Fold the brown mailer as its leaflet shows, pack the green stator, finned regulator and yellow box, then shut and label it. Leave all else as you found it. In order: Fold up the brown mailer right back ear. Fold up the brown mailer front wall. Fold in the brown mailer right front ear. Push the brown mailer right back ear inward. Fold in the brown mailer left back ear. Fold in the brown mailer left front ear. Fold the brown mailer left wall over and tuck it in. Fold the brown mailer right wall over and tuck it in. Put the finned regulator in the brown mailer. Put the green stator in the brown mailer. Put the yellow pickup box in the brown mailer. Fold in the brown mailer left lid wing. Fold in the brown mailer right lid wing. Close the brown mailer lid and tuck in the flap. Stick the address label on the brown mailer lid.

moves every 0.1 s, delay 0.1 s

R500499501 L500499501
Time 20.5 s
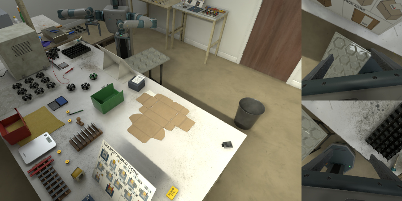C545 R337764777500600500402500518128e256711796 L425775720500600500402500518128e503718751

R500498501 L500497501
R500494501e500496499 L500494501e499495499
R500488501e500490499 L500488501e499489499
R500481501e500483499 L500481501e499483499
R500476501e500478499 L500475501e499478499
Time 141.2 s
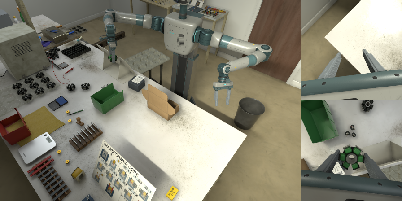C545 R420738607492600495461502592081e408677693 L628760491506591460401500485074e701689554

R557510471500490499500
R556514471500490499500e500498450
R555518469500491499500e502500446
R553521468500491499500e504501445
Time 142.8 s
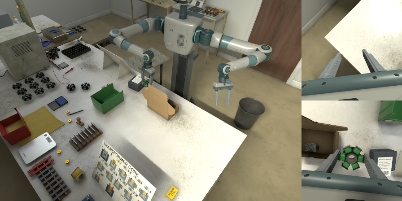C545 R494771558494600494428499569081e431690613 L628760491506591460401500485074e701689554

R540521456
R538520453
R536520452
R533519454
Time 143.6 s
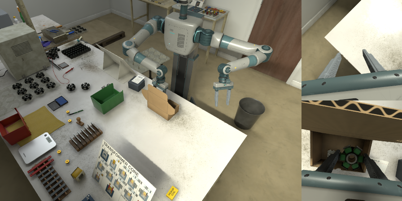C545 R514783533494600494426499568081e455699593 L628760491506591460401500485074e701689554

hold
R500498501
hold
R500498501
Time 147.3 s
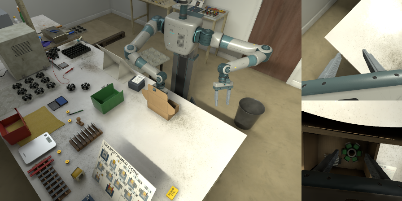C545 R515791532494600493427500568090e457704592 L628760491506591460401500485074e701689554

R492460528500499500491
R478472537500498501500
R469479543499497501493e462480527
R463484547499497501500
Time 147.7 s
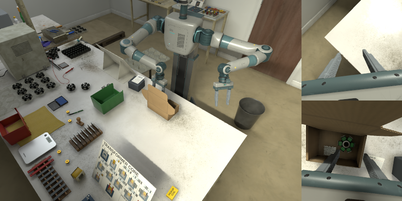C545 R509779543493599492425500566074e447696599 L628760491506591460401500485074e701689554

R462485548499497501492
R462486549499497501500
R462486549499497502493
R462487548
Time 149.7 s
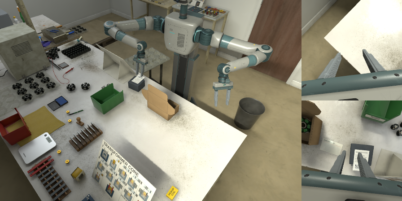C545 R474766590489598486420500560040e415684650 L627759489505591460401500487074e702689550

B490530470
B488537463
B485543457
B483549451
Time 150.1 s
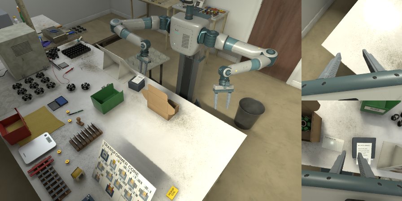C545 R483766596488598488427500569040e430684662 L624759479501591459400500498074e704689532

B483554446
B482558442
B480562438
B479565435
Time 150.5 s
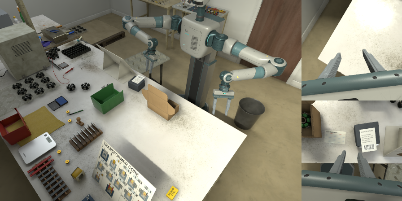C545 R497766604486598490440500580040e457684678 L616760465494591460401500516074e704689502

B479567433
B479567433
B479567433
B480567433
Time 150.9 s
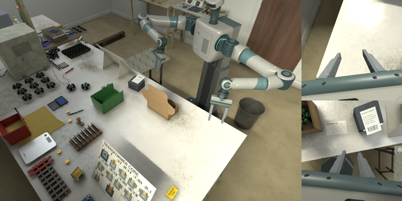C545 R516765610484598493458500591040e492684691 L604760449486591462406500535074e698689469

B480565435
B480562438
B481558441
B483554445
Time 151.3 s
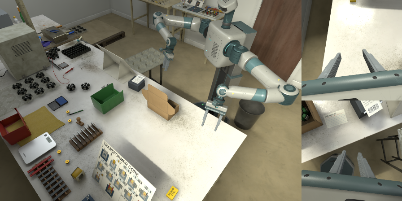C545 R535765612483598496476499597040e525684696 L590760438479591466415500552074e686689439

B484549451
B486543457
B488536463
B490529470
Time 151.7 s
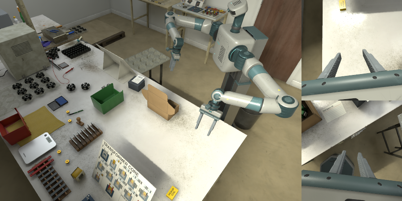C545 R546765611483598498488499599040e545684696 L580760431475591469422500562074e676689423

B491522478
B494515485
B497507493
hold
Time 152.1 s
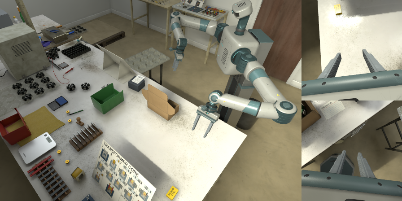C545 R552765611482598499494499600040e559684695 L575760429473591470426500567074e669689413

hold
hold
hold
hold
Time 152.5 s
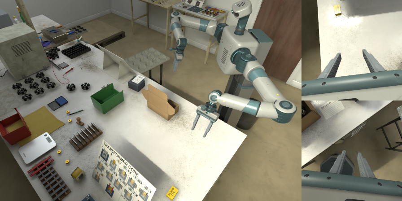C545 R552766611483598499494500600040e558684695 L574760429473591470426500567074e669689413

hold
hold
hold
L490505483499500501500
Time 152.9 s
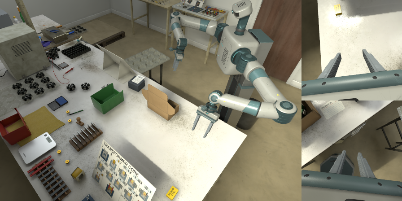C545 R552765611483598499494500600040e558684695 L575760429473591470426500567074e669689413

L479512465498499502500
L472518451497499502500
L470518449497499502500
L470518448497499503500
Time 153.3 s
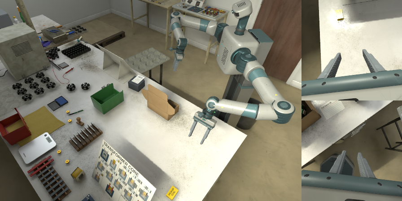C545 R552765611483598499494499600040e558684695 L566765415472590468425500566074e665689412

L470517449497499503500
L470517449496499503500
L469518449496499503500
L469518448496499503500
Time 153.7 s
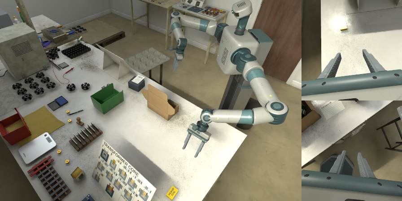C545 R552765611483598499494499600040e558684695 L555772396469588465424500565074e657690412

L470518448496499503500
L469517449496499503500
L470517449496499503500e461507504
L469517449497499503500
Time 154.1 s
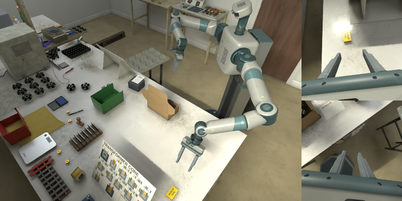C545 R552765611483598499494499600040e558684695 L543780378468586461423500564074e646693413

L469516448496499503500
L469516448496499503500
L472516452496499503500
L481510467
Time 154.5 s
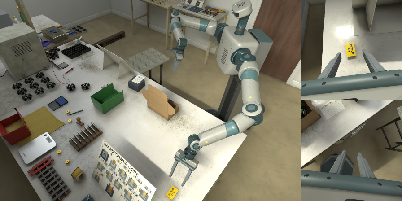C545 R552765611483598499494499600040e558684695 L533785361466584458423500564074e634696415

L491503484
L498498496
hold
hold
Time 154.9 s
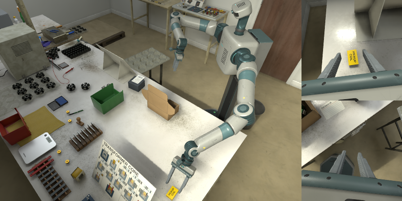C545 R552765611483598499494499600040e558684695 L530787355465583457422500563074e626700418

hold
hold
hold
L501498503
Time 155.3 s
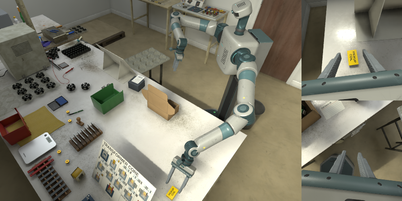C545 R552766611483598499494499600040e558684695 L530788355465583457422500563074e625700418

hold
hold
hold
L500519500500499500500
L499538499500498500500
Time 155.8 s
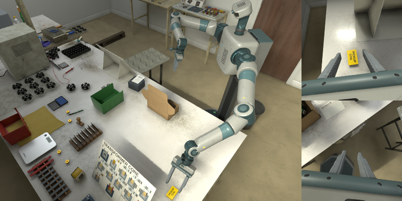C545 R552765611483598499494499600040e558684695 L530788355465583457422500563074e626700418

L499550499e473528515
L500545500e476526514
L501530501
L502515501
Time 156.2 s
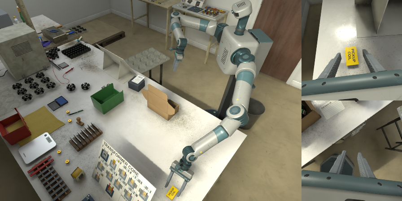C545 R552766611483598499494499600040e558684695 L529805355466583456421500562074e617709423

hold
hold
hold
L501498501500499500465
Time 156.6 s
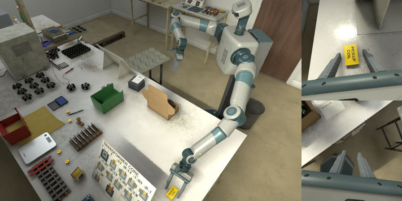C545 R552765611483598499494499600040e558684695 L529807354466583456421500562074e617710423

hold
hold
L501498502500500500492
hold
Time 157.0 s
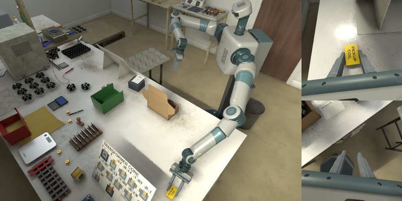C545 R552765611483598499494499600040e558684695 L529807354466583456421500561044e616710423

hold
hold
hold
L502497502
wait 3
L504475505
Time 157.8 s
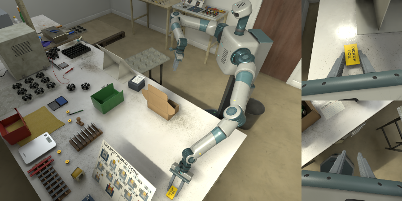C545 R552765611483598499494499600040e558684695 L529807355466583456421500561044e617710423

L507454509499501500500
L512445519500502501500
L516453531500504501500
L520467544500507500500
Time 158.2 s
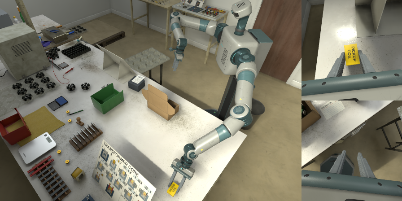C545 R552766611483598499494499600040e558684695 L531795357466583456422501562044e625702419

L522479555500509500500
L525486561501510500500
L526488564501510500500
L527488564501511499500
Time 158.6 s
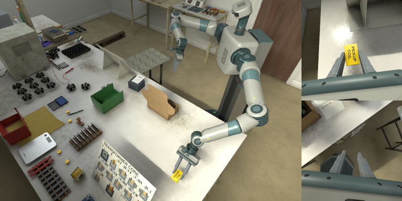C545 R552766611483598499494499600040e558684695 L540786377460582459429500570044e646695413

L527489565501511499500
L527489565501511500500
L526490565501510500500
L527490565501510500500
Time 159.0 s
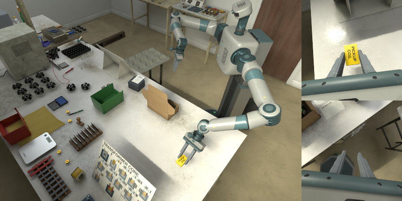C545 R552765611483598499494499600040e558684695 L549782399456582465438500579044e658692412

L527490565501511499500
L527489565500511499500
L527489564500511499500
L527490565500510500500
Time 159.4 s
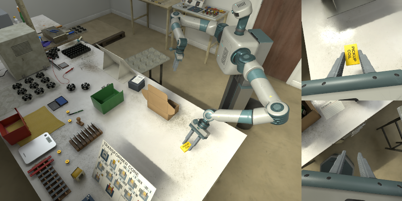C545 R552765611483598499494499600040e558684695 L558778422452583471449501586044e664690412

L526490561501510500500
L518493543
L510496522
hold
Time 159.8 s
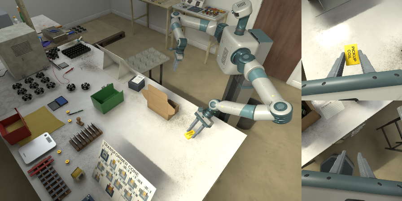C545 R552765611483598499494499600040e558684695 L565775439449582476457500590044e667690412

hold
hold
hold
hold
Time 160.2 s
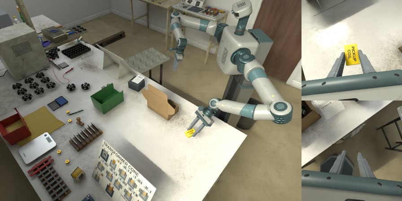C545 R552766611483598499494499600040e558684695 L566775441449583477458500591044e667690412

B500498503
B502493512
B504485524
B506477536
B508470547
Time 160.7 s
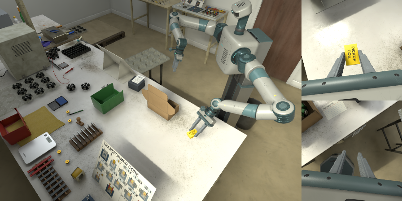C545 R549765609483598499489499599040e549684693 L572776440451583474453500588044e676690418

B511464557
B512460565
B513457571
B514454575
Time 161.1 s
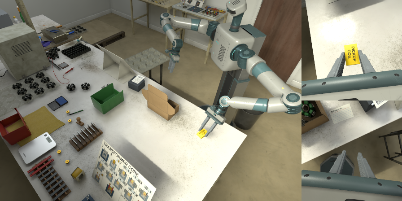C545 R539766602483598495471500596040e523684684 L592775440456583466438500579044e700690438

B515453576
B514454575
B514456573
B513459568
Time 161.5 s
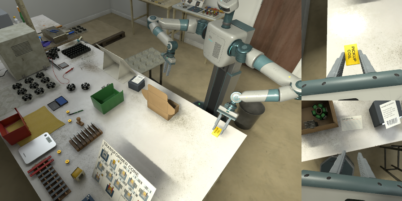C545 R529766591485598492450500587040e495684666 L617775445465583456422500563044e723690467

B511463560
B509469551
B507475541
B504482529
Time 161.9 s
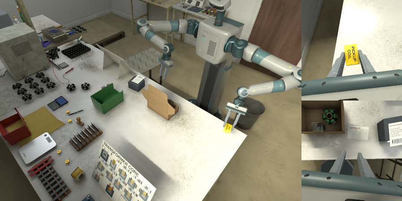C545 R523766581486598489436500577040e478684650 L635775452473583451412500548044e734690490

B502490516
hold
hold
hold
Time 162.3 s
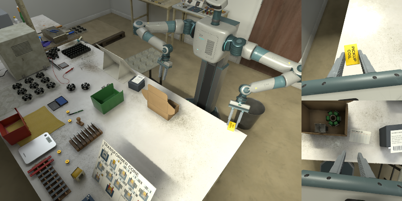C545 R522766578487598489433500574040e475684647 L640775454475583450410500544044e736689495

hold
hold
R478506497500498500500 L479499511500502500500
R457512491500497500495 L459501519500505500500
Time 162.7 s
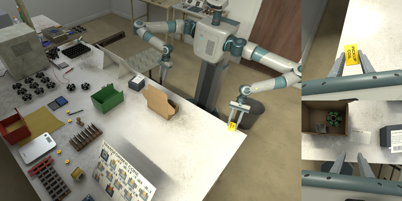C545 R522766578487598489433499574040e475684648 L640775454475583450410500545044e735690494

R441517488500496500500 L444502526500507500500
R438519487499495500495 L440502527500507500500
R438518487499495500500 L440502527500507500500
R442516488499496500500e499506512 L442502528500507500500
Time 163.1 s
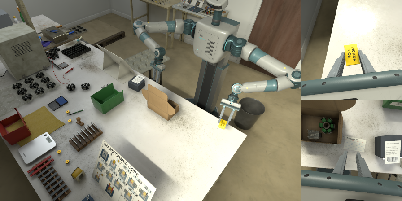C545 R503772573488599488429500570030e474688657 L620776462471583452414500551044e718697481

R460511493499497500500e500503506 L443502528499508500500e440517472
R480505497 L442502528499508500500
L442502527500508500500
L442502527500507500500
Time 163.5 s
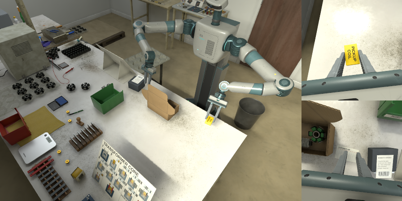C545 R490776571489599488426500568030e474688658 L602778471468583454419500558044e702702474

L442502528500507501500e434515487
L443502529500506501500
L444502531500505501500
L446501533500504500500
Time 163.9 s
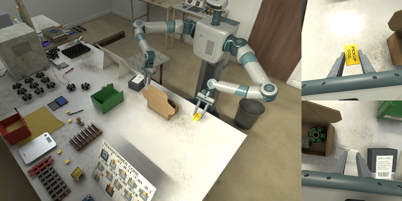C545 R489776571489599487426500568030e474688659 L579779482463583458424500565044e673709468

L448502536e430513502
L449502537e429511506
L450502538
L451501539
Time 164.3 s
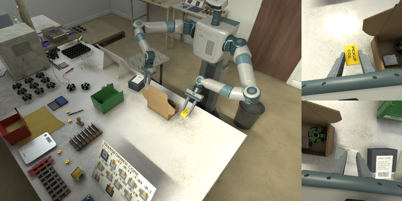C545 R489776571489599487426500568030e474688659 L562780492462583459426500568044e654712469

L451501540
L451502540500501501500e437511522
L451502540e438508525
L454502537e444507526
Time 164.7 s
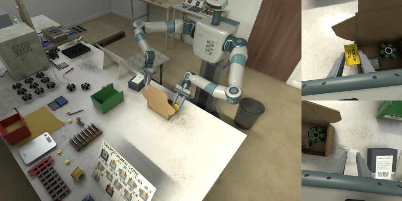C545 R489776571489599487426500568030e474688659 L542781508462583459426500568044e625718478

L469500526
L486499513
hold
hold
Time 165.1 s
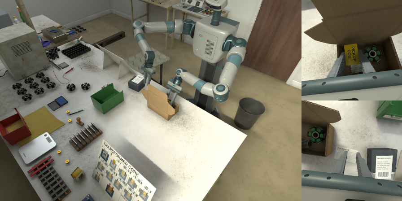C545 R489776571489599487426500568030e474688659 L531782516462583459427500568044e615719483

L502499499500500500500
hold
hold
R501499500 L501499500
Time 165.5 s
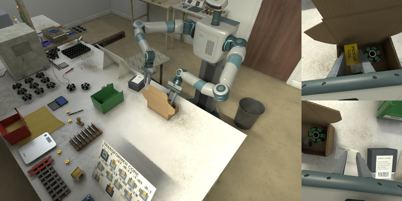C545 R489776571489599487426500568030e474688659 L531782516462583459427500568044e615719483

R502499499 L502500498
hold
R502499499
hold
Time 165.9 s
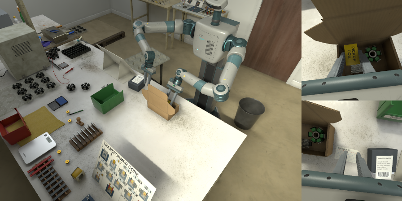C545 R489776570489599487426500568030e474688658 L531782516462583459427500568044e616719482

L501499500
hold
L499503499
L492518496
L486535493
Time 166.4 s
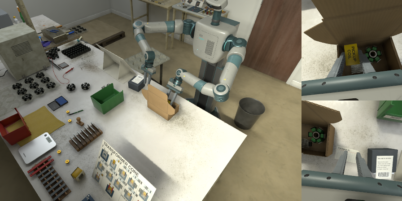C545 R489776570489599487426500568030e474688658 L531782515462583459427500568044e616719482

L488547494e497523511
L494548497e500525511
L499543500e502522509
L502535501e502519508
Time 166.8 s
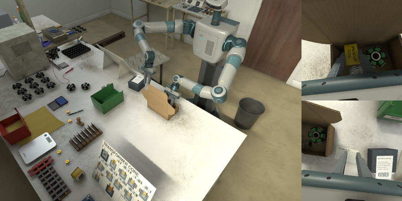C545 R489776570489599487426500568030e474688658 L527799513463583459426501568044e615729487

L502521500
L501510500500500500510
L501503500
hold
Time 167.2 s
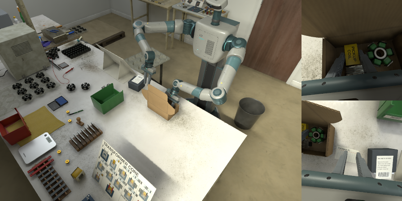C545 R489776570489599487426500568030e474688658 L527807513462583459427500568054e615732488

hold
hold
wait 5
L503476502
L505454504
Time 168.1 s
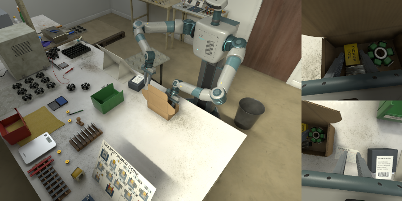C545 R489776570489599487426500568030e474688658 L527807514462583459427501568054e615731488

L510439510e496471489
L516442515501499500500e496472490
L518453511504497500500e502478490
L519466503508494500493e512485488
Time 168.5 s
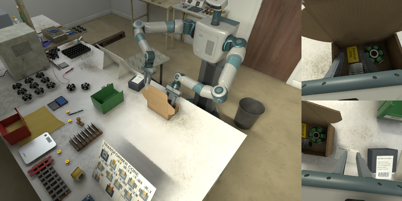C545 R489776570489599487426500568030e474688658 L530789517462583459427500568054e615724484

L518480492513491501500
R504500497 L517490485516489501493
R513505484 L517495481518488501500
R522510469 L516496480518487501494
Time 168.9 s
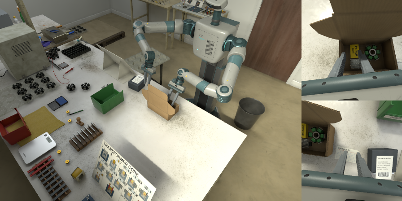C545 R490776570489599487426501568030e474688658 L536780515465588467421491560041e622720480

R529514458 L516496480518487502500
R532516455 L516497480519487502495
R530518459 L515496480519488502500
R526522465 L515496481519488501494
